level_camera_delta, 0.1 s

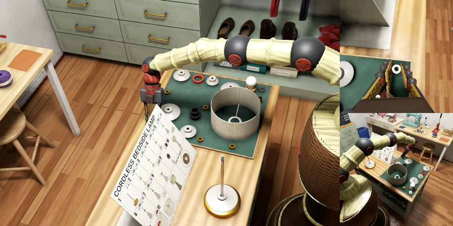R -202 1347 1123, -9 90 -42, -98 0 20, 23. Base. Camera 1383, -7 75 66, 100 9 0

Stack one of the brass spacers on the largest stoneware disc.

R502489500500500500495 B500500500
